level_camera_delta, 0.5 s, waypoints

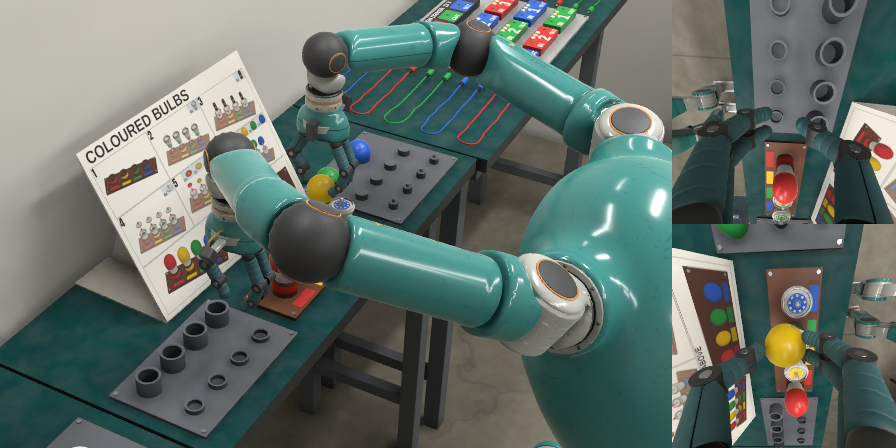R -5 1019 1591, -1 100 0, 89 1 -46, 38, tips 0 -28 145, 12 27 147, -12 28 147. L -127 1035 1303, 1 100 -1, -88 1 47, 26, tips 0 22 146, 12 -21 147, -12 -21 146. Base. Camera 1143, 1 57 82, 100 -2 0

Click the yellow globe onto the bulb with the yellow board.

R475515416499500500485t500515496i500487497m500487497 L500500500500500500501t500500500i500499500m500500500 B500500500
